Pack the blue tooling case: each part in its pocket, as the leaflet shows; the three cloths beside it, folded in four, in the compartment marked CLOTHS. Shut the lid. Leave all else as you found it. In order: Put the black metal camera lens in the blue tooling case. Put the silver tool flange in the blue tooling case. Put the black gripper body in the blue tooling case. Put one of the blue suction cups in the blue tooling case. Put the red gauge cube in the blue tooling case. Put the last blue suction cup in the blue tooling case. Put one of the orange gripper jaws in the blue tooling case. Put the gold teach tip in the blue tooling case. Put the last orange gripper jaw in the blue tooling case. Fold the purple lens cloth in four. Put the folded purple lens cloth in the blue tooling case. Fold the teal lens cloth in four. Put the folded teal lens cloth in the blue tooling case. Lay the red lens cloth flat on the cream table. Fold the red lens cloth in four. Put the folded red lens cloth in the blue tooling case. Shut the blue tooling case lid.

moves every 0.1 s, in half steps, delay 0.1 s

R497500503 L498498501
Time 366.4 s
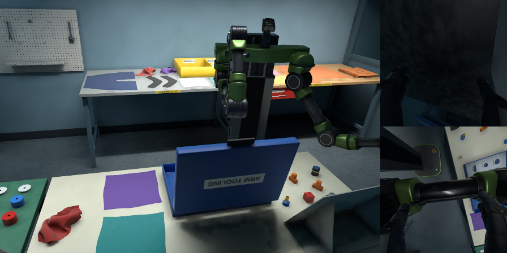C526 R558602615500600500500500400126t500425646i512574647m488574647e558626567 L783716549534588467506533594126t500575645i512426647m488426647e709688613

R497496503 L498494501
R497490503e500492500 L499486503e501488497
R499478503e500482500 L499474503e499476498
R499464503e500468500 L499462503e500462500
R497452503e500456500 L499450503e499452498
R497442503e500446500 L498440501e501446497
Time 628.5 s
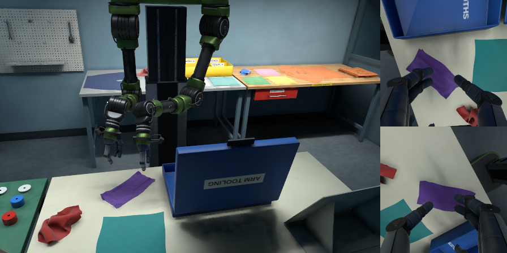C526 R420673520500600500530500595039t500471646i512528646m488528647e425636621 L455673509501600500501500400039t500529645i512472647m488472647e506626596

R487498499 L486498498 B500506500
R489498500 L488498499 B500504500
R491498500 L491500500 B500503500
R493500499 L494498501 B500503500
L496498502
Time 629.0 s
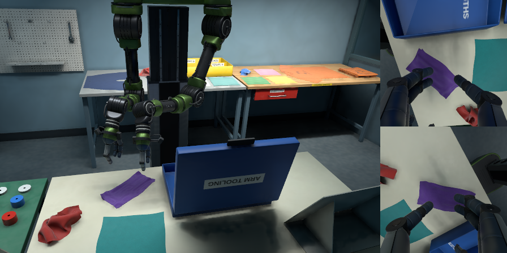C526 R419673520500600500530500595039t500471646i512528646m488528647e428637621 L455673509500600500501500400039t500529645i512472647m488472647e507625595

R499498503
L499498503
hold
hold
hold
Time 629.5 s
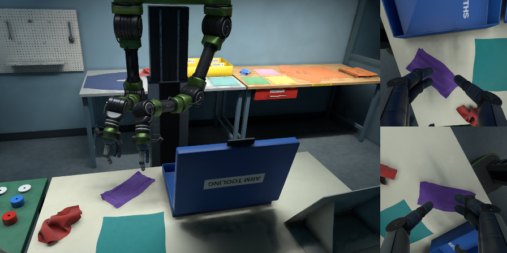C526 R419673520500600500530500595039t500471646i512528646m488528647e428637621 L454673509500600500501500400039t500529645i512472647m488472647e507624595

hold
R503504503 L499506503500504500500
R506514504500502500500 L495514504500508500500
R511528504499506498500 L486528504500518500500
R514542507498508496500 L480540505500526500500
R518556507498510496500 L474556505498534501500
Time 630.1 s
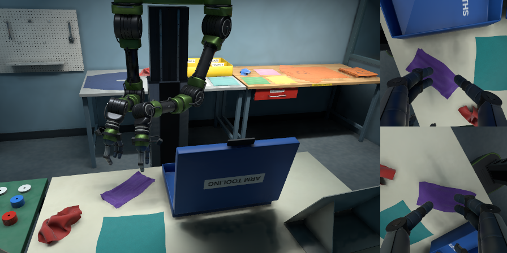C526 R419675521500600500531500595039t500471646i512528646m488528647e428637622 L453675509501600500497500400039t500529645i512472647m488472647e507624595

R521564508497512497500 L470566507499540503500
R526570508497514497500 L468574508499542503500
R526574508498514495500 L468574506498544501500
R524578509498514495500 L469576505500540500500
R520578506498512496500 L474576505500536500500
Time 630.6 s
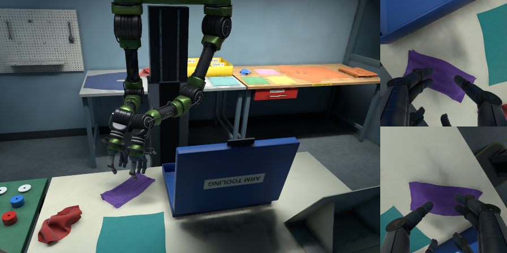C526 R424689522503600499539500592039t500471646i512528646m488528647e428636625 L447689510500600500469500405039t500529645i512472647m488472647e505624594

R514570507 L482570504501524502500
R511560504499504498500 L491560504501514502500
R506552504 L497550503
R503546503 L500544504
R501536502500500500500 L501536502
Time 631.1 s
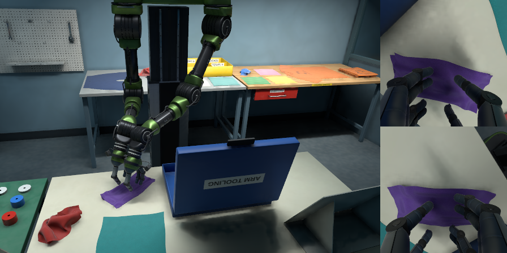C526 R427703522505600498544499590039t500471646i512528646m488528647e427636625 L443704510501600501453501412039t500529645i512472647m488472647e502620590

R501528502 L501528502
R501520502 L501520502
R501516502 L501514502
R501508502 L501508502
hold
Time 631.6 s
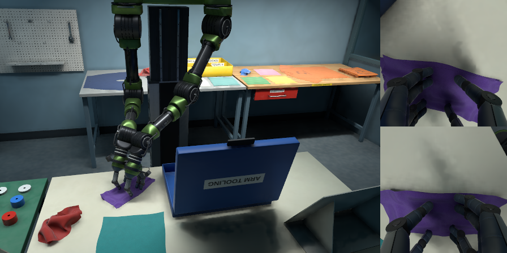C526 R427710522505600499544499590039t500472646i512528646m488528647e427636624 L443710510500600501453501412039t500529645i512472647m488472647e499617587

Rt500499500
Rt500499500
Lt500501501
Rt500499500
Rt500504500i500496500m500495500 Lt500496500i500505500m500505500
Lt500495500
Rt500504500i500496500m500495500 Lt500495500i500505500m500505500
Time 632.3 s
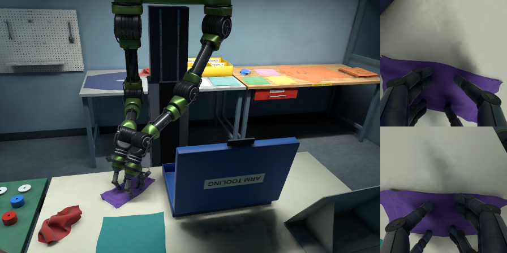C526 R427710522505600498544500590038t500472645i512527646m488527647e427636623 L442710510500600500453501412038t500527645i512472647m488473647e499616587

Rt500504500i500496500m500495500 L504504505t500495500i500505500m500505500
Rt500504500i500496500m500495500 Lt500495500i500505500m500505500
Rt500504500i500496500m500495500 Lt500495500i500505500m500505500
Rt500504500i500496500m500495500 Lt500495500i500505500m500505500
Rt500504500i500496500m500495500 Lt500495500i500505500m500505500
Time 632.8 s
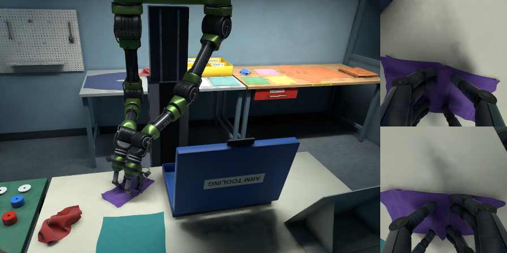C526 R427710522505600498544500590026t500477645i512522646m488519647e427636623 L442710510500600500453500412024t500521645i512480646m488480647e499617587

Rt500504500i500496500m500495500 Lt500495500i500505500m500506500
Rt500504501i500496501m500495500 Lt500495500i500505500m500506500
Rt500504501i500496501m500495500 Lt500495500i500505500m500506500
Rt500505500i500496500m500494500 Lt500495500i500505500m500506500
Rt500506500i500494500m500494500 Lt500495500i500505500m500506500
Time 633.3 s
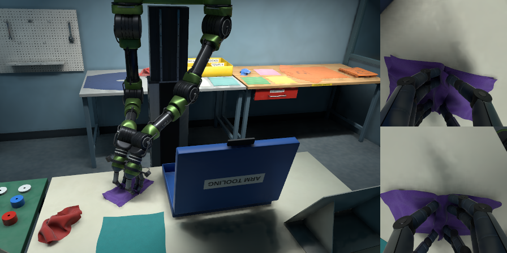C526 R427710522505600498544500590015t500482646i512516647m488512647e427636623 L442710510500600500453500412010t500514645i512486646m488487647e499617587

Rt500506500i500494500m500494500 Lt500495500i500505500m500506499
Rt500506500i500495500m500494500 Lt500495500i500505500m500506499
Rt500506500i500494500m500494500 Lt500495500i500505500m500506499
Rt500502499i500494499m500494499 Lt500499500i500506500
Ri500493499 Lt500500499i500507499m500502499
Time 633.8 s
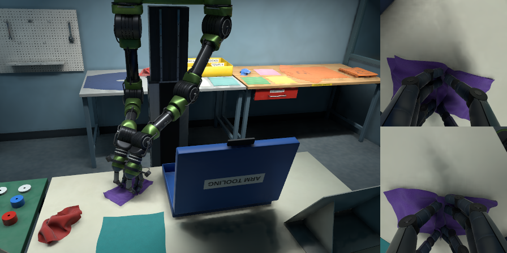C526 R427710522505600498544500590002t500488647i512509647m488505648e427636623 L443710510500600500453500412001t500509646i512491648m488492648e499617587

Ri500493499 Lt500492497i500506497m500507497
Ri500493499 Lt500480490i500514492m500516492
Rt500508497i500495498m500493497 Lt500470482i500521487m500524487
Rt500520491i500486493m500484492 Lt500469480i500524487m500526486
Rt500530482i500479487m500476486
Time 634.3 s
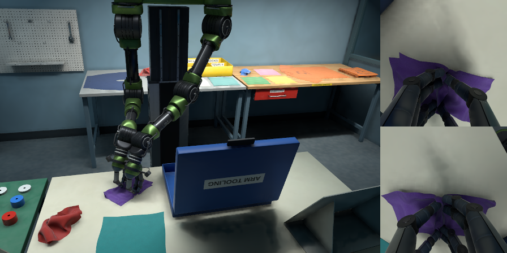C526 R427710522505600498544500590000t500487646i512506647m488503648e427636623 L443710510500600501453501412000t500507645i512494646m488493647e499616586

Rt500532480i500477486m500474484
Ri500478487
Rt500531481
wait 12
R500494504 L503494503
R500486504 L503484503
R500474504 L503472503
R500466504 L503464501
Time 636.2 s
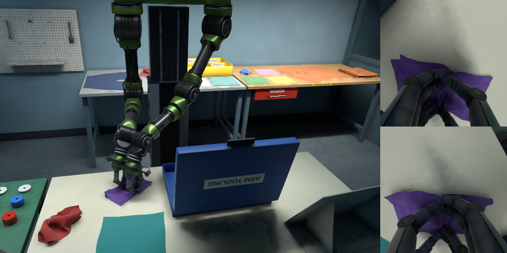C526 R427708522505600498544499590000t500489645i512505646m488503647e427636624 L443708511500600501453501412000t500507645i512495646m488494646e500618588

R500462504 L503460503
R502460504498500501500 L503458503498500501500
R501458502 L505458502498498501500
R503454501498498501500 L505454502498496501500
R504450498500496500500 L508452503500494500500
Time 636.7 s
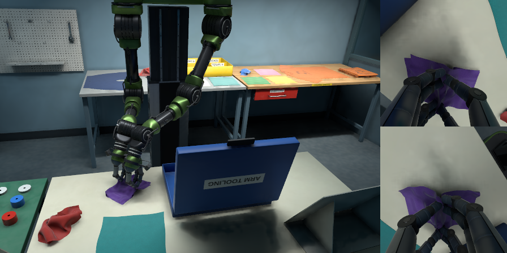C526 R427701522505600497544500590000t500489645i512505646m488503647e427636625 L443701511500600500453500412000t500507645i512495646m488494646e503621591

R506448499500494500500 L511446504500490500500
R505446498500492500500 L513444505500488500500
R507444497500490500500 L516442506500486500500
R507442497500490500500 L516440506500484500500
R507442497500490500500 L516442506499484498500
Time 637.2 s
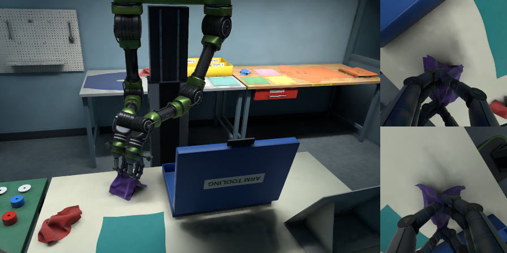C526 R428690521505600498539500592000t500489645i512505646m488503647e427636625 L445690511499600500460500408000t500507645i512495646m488494646e505624595

R507442497501490502500 L516442506499484498500
R507444497501490502500 L515442504499486498500
R507450497500490500500 L513450505500488500500
R505462498 L511460504502490499500
R502476499500496500500 L509476505
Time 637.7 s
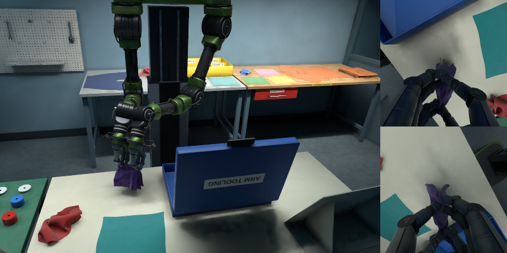C526 R429678520505600498533500595000t500489645i512505646m488503647e427636623 L447678512500600499470499405000t500507645i512495646m488495646e507625597

R501488502 L505488502500496500500
hold
hold
hold
hold
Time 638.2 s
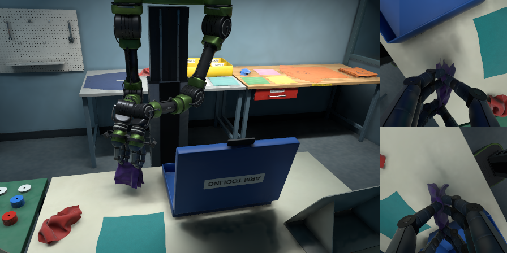C526 R429676520505600498532500595000t500489645i512505646m488503647e427636623 L448676512500600500472500404000t500507645i512495646m488494646e507625597

hold
hold
hold
hold
hold
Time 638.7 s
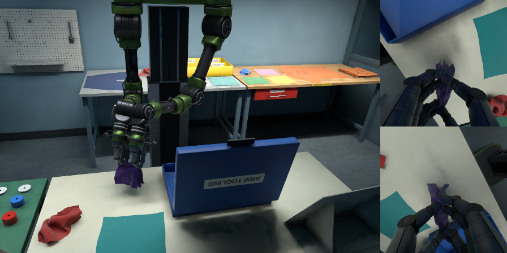C526 R429676520505600498532500595000t500489645i512505646m488503647e427636623 L448676512500600500472500404000t500507645i512495646m488494646e507625597

hold
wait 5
R508492499498498501500 L513492501500496500500
R519484494498494501500 L524484500498492501500
R534474487496490502500 L541472499495486502500
R543466483495486502500 L554466498493482503500
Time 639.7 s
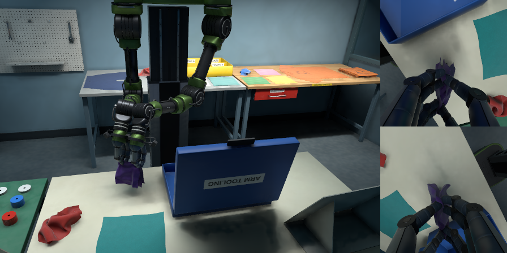C526 R431675519505600498530501595000t500489645i512505646m488503647e427636622 L449675512499600500474500404000t500507645i512495646m488494646e508626597

R550460480492484501500 L562460496493480503500
R554458478492482501500 L566458495493478503500
R557460475492482501500 L567460494493478503500
R558464474492482501500 L568466491493480503500
R562470472492484501500 L572472490495482502500
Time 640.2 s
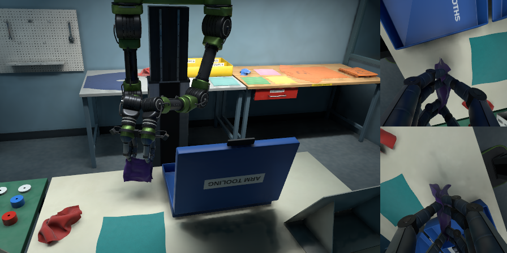C526 R441668515504600493519506598000t500489645i512505646m488503647e426637617 L461667511497600494488494401000t500507645i512495646m488495646e513629601

R565476473492484501500 L573478487494482501500
R567484472494484501500 L574484484494484501500
R568490472494486501500 L576492484494486501500
R568496472496486500500 L575496482496488500500
R568498472496486500500 L572498481495490498500
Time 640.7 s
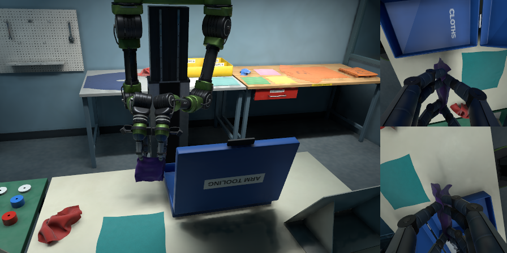C526 R454663508504599489507511599000t500489645i512504646m488503647e428637610 L475663508496599489500489401000t500507645i512495646m488495646e519631604

R568500472495486498500 L572500481495490498500
R568500472493488499500 L572500481495490498500
R568500472493488499500 L572500481496490500500
R567500472494488501500 L571500482496490500500
R568498472496486500500 L571500482496490500500
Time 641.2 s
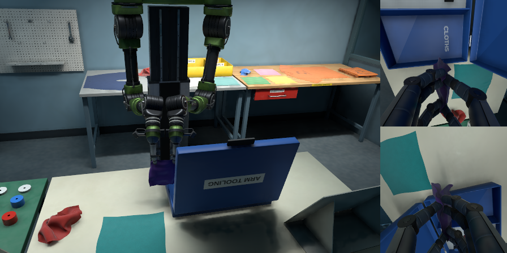C526 R469663502506599486498514599000t500489645i512504646m488503647e431637602 L489663503497599486507486401000t500507645i512495646m488495646e524632605

R568500472496486500500 L571500482495490498500
R568498472496486500500 L571500482495490498500
R568500472494486501500 L571500482495490498500
R568498472493486499500 L571500482496490500500
R567500472495488498500 L568500481496490500500
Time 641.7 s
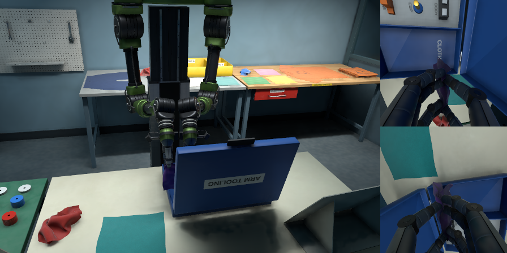C526 R484663496507598484487517598000t500489645i512504646m488503647e437636594 L504663499498598482514483403000t500507645i512495646m488495646e527633606

R561506470495488498500 L565506480496490500500
R555512471496490500500 L557512477496492500500
R542522470 L544522476496494500500
R525530473497496499500 L529532476497496499500
R513538475 L518536477
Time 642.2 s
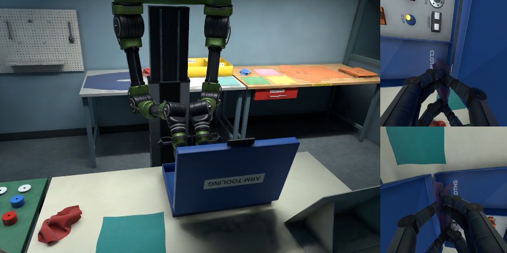C526 R496665489509598481479520596000t500489645i512504646m488503647e442633588 L516665494499598479520480404000t500507645i512495646m488495646e530633605

R505540478 L510538478
R502536479 L507536482
R501530482 L507532486
R500520489 L505520491
hold
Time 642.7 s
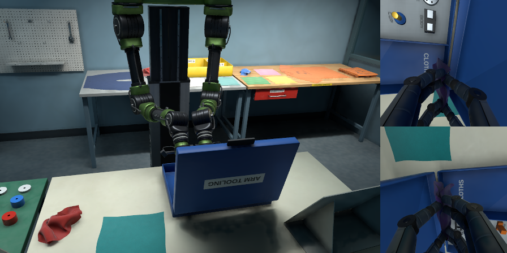C526 R499672484510598481479521595000t500489645i512504646m488503647e444632585 L519672489499598479521480404000t500507645i512495646m488495646e530632602

hold
hold
hold
hold
hold
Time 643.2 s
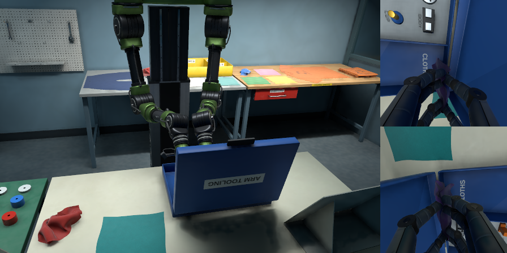C526 R499674484510598481479521595000t500489645i512504646m488503647e444632584 L519674488499598479521479405000t500507645i512495646m488495646e530632602

L503500501
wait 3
R496502511 L500502511
R494506520 L498506521
R491510528 L494510531
R491514533 L493514534
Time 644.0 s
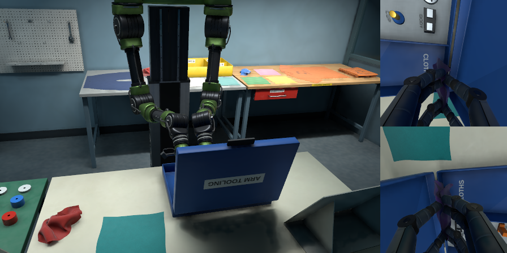C526 R499674485510598481478521595000t500489645i512504646m488503647e443633585 L519674490499598479521479405000t500507645i512495646m488495646e531632603

R492520530 L494520531
R492528526 L494526527
R494534520 L497534523
R494538520 L496538521
R494538525 L496538526
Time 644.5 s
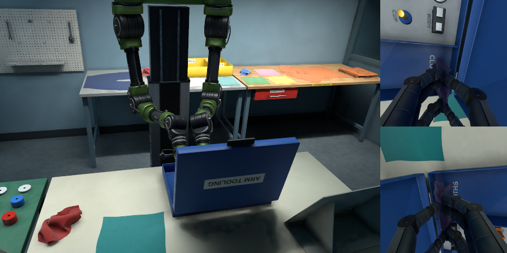C526 R497679491510598481479521595000t500489645i512504646m488503647e441634590 L517679495499598479521479405000t500507645i512495646m488495646e531634608

R492536530 L494538531
R490536535 L494534536
R488534538 L493534538
R490534537 L493534538
R490536537 L493536538
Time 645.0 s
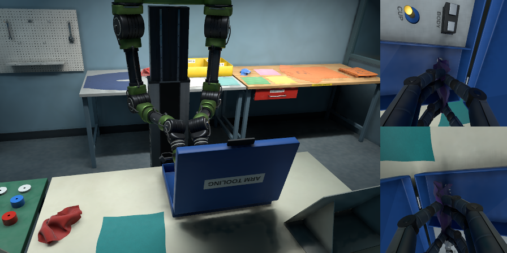C526 R496687497510598481479521595000t500489645i512504646m488503647e438636595 L516687501499598479521479405000t500507645i512495646m488495646e532635614

R490536535 L493536538
R488536538 L493536538
R488536538 L494536540
R488536538 L494534540
R488536538 L492536541
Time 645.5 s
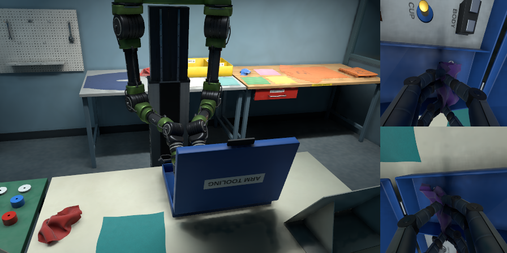C526 R494694504510598481479521595000t500489645i512504646m488503647e434637601 L514694509499598479521479405000t500507645i512495646m488495646e533636620

R488536538 L491536539
R489536540 L493536538
R489534540 L494536540
R488534538 L494534540
R490530537 L494532540
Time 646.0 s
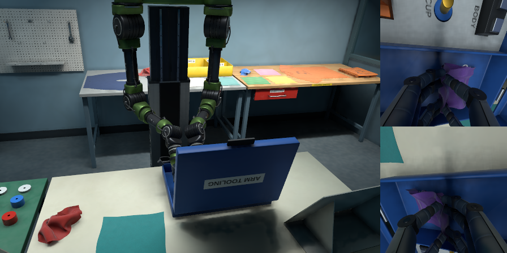C526 R493701512510598481479521595000t500489645i512504646m488503647e431637606 L513701516499598479521479405000t500506645i512495646m488495646e534637626

R490528537 L495526537
R490524535 L495524537
R490518531 L493518534
R491514528 L495514528
R493508518 L498510521
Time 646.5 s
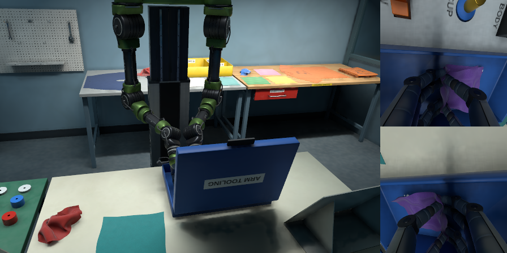C526 R491706519510598481479521595000t500489645i512504646m488503647e427637611 L511706523499598478521479405000t500507645i512495646m488495646e535637632

R496506511
hold
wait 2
Rt500530482i500479488m500475485 Lt500472482i500522488m500523487
Rt500522488i500487493m500484490 Lt500480488i500514492m500515491
Rt500505496i500502498m500501496 Lt500498497i500499498m500499498
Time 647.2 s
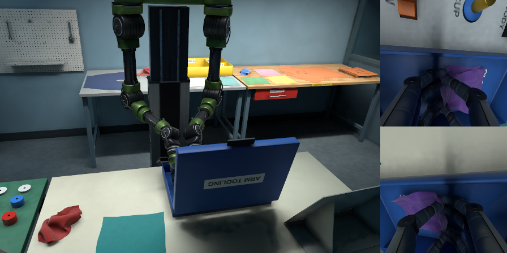C526 R491707520510598481479521595000t500489645i512504646m488503647e426637612 L511707525499598478521479405000t500507645i512495646m488495646e536637633

Rt500493500i500513501m500513499 Lt500511500i500488500m500488500
Rt500490501i500514501m500515500 Lt500514501i500486501m500487501
Rt500489502i500513501m500514501 Lt500515502i500487501m500487501
Rt500495501i500505501m500506501 Lt500506501i500494501m500495501
Rt500499500i500501500 Li500499500m500499500
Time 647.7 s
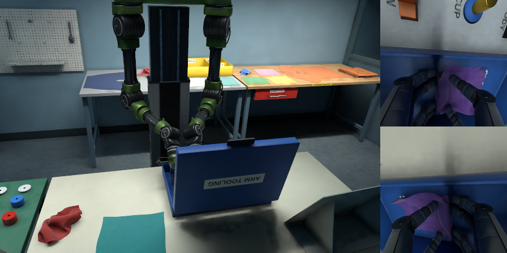C526 R490707520510598481479521595022t500480645i512519646m488519646e426637612 L511707525499598479521479405023t500521645i512481646m488481646e536637633

Ri500499500m500499500 Lt500499500
Lt500499500i500501500
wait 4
R499488503t500491500i500509500m500509500 L499488503t500509500i500491500m500491500
R499476503 L499476503
R498460505 L500460504
R497450503501500502500 L500450504m500497500
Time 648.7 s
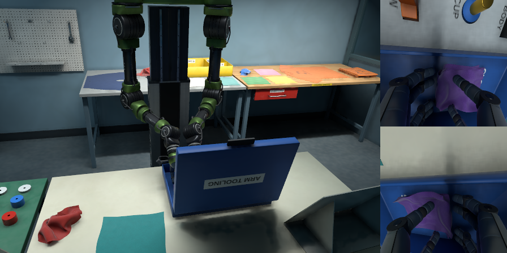C526 R490705521510598481479521595037t500472645i512526647m488526647e426637612 L511705525499598479521479405036t500527645i512474646m488474647e536637634

R496440500503500503500 L501440502504500498500
R492436497506500504500 L502436499508500499500
R489430490511500504500 L506430493513500499500
R485428485514500507500 L507428490515500500500
R484426483517500508500 L506424489518500501500
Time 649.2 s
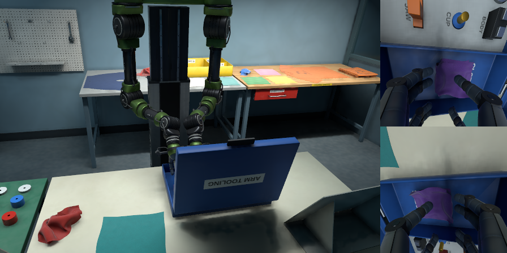C526 R489692520508599485478517596040t500471645i512528647m488528647e426637613 L511692525500599483521484404040t500529645i512472646m488472647e536637634

R482426484517500508500 L506426489518500501500
R482426484517500508500 L506426489519500498500
R482428484515500509500 L507428490517500499500
R485438487512500508500 L505438491515500500500
R490454491510500507500 L504454494511500500500
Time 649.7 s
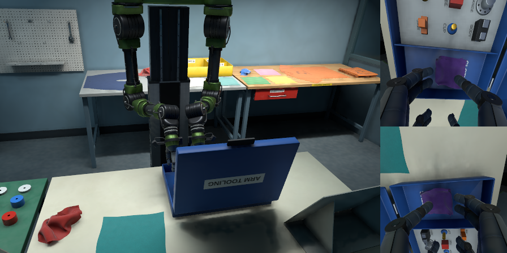C526 R485677516502600496478504597040t500471645i512528647m488528647e430637606 L513677522500600496521496402040t500529645i512472646m488472647e533637625

R494472496 L501474497
hold
L501496502502498499500
hold
hold
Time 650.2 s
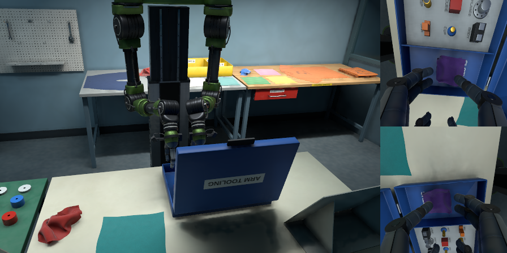C526 R484673515500600499478500598040t500471645i512528647m488528647e433637603 L513673522500600500522500402040t500529645i512472646m488472647e532636620

hold
B500497500
B500489500
B500477500
B501465500
B501454500
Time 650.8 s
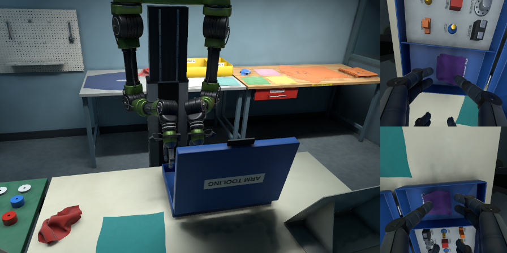C526 R481673515499600499478500598040t500471645i512528647m488528647e428637602 L510673521499600500522500402040t500529645i512472646m488472647e528636619

L489498500 B501446501
B500441501
B500438500
B501438500
B501440501
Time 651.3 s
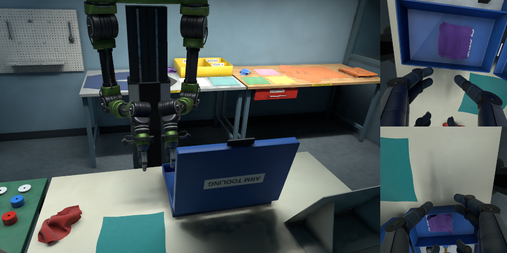C526 R451673508500600500478500597040t500471645i512528647m488528647e400637595 L481673514500600500522500403040t500529645i512472646m488472647e500636613

B501445501
B500452500
B500461500
B500472500
B501484500
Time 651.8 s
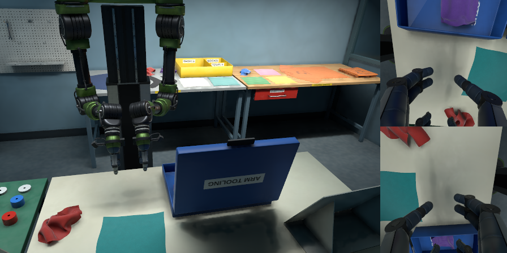C526 R424673502500600500478500597040t500471645i512528647m488528647e374637589 L453673508501600500522500403040t500529645i512472646m488472647e473636607

hold
hold
hold
hold
hold
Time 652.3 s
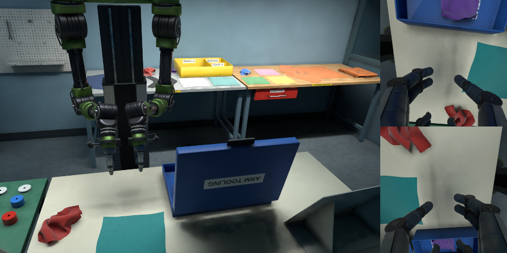C526 R422673501500600499477500597040t500471645i512528647m488528647e370637588 L451673508500600500522500403040t500529645i512472646m488472647e469636606

hold
hold
hold
hold
R504504494 L506504493
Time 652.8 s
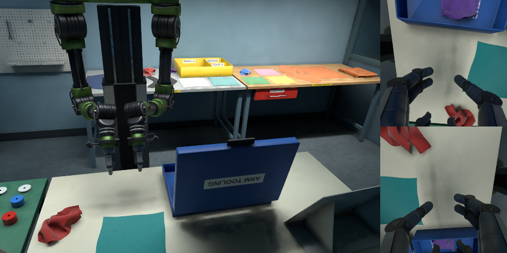C526 R420673501500600499478501597040t500471645i512528647m488528647e370637588 L450673508500600500522500403040t500529645i512472646m488472647e469636606

R505510482 L507512482
R508522464500502500500 L514522463500502500500
R513534446500504500500 L521532445500504500500
R520546427500504500500 L527544424
R523554415500506500500 L533554411500506500500
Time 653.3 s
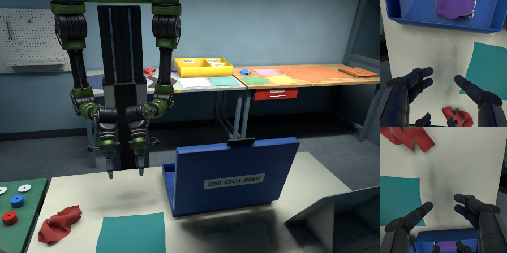C526 R422676496500600500478500598040t500471645i512528647m488528647e372636584 L452676502500600500521500402040t500529645i512472646m488472647e469636602

R525558408500506500500 L537560402498506501500
R525558403500506500500 L538562400498506501500
R525560403499506498500 L538560400497506499500
R524560406497506499500 L537560402497506499500
R521562419 L533560417
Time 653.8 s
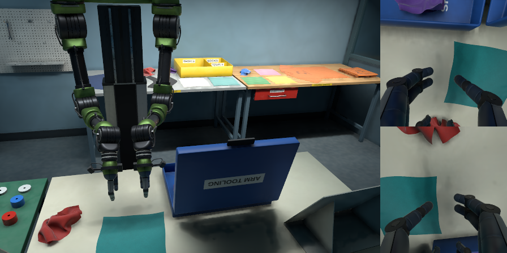C526 R427688476500600501483499598040t500471645i512528647m488528647e381632568 L460689482500600501517501402040t500529645i512472646m488472647e468631585

R517562435498504501500 L525562434498504501500
R513558459500502500500 L517558460
R506552480 L508552479
R502546495 L504546494500500500500
R500542500 L500542500
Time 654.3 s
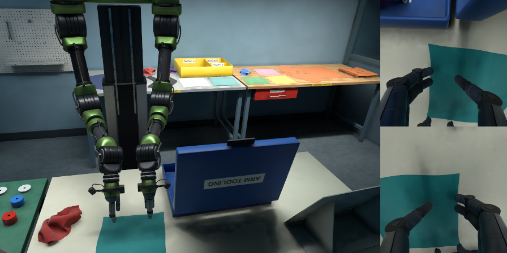C526 R431702463499600501485499599040t500471645i512528647m488528647e388624553 L465702468500600501515501401040t500529645i512472646m488472647e469623569

R499534503 L499534503
R498526501500500500500 L499528503
R499520503 L499520503
R499516503 L499514503
L499508503
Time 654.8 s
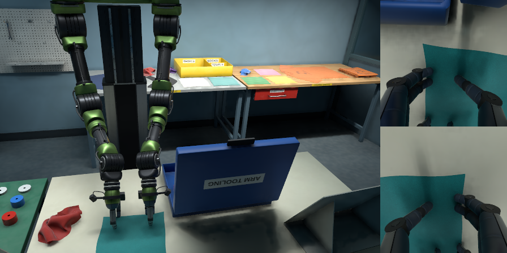C526 R431709462499600501485499599040t500471645i512528647m488528647e389622550 L465709468500600501515501401040t500529645i512472646m488472647e468620565

hold
R499502503
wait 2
Rt500500501
R499502507 L499502507t500500501
R496502515 L498502516
